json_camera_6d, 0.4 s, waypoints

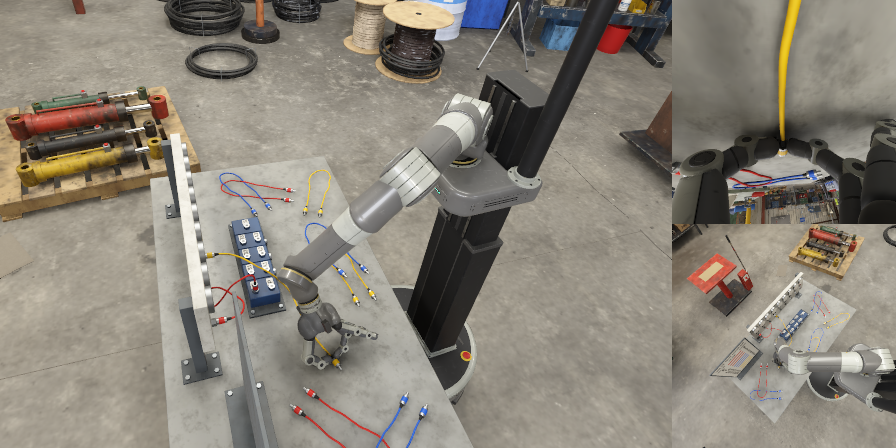R -6 371 1265, 33 88 34, 81 -45 38, 8, tips 0 -18 157, 30 119 162, 0 14 160, -30 123 158. Base. Camera 1989, 8 -72 -69
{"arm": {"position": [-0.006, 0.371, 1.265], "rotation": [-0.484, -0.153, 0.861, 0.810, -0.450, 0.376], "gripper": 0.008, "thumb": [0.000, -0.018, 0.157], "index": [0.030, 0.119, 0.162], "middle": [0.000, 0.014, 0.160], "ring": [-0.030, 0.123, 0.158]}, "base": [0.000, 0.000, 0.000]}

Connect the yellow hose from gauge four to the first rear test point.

{"arm": {"position": [-0.004, 0.367, 1.261], "rotation": [-0.482, -0.155, 0.862, 0.810, -0.454, 0.371], "gripper": 0.000, "thumb": [0.000, 0.001, 0.146], "index": [0.030, 0.109, 0.169], "middle": [0.000, -0.015, 0.140], "ring": [-0.030, 0.109, 0.169]}, "base": [0.000, 0.000, 0.000]}
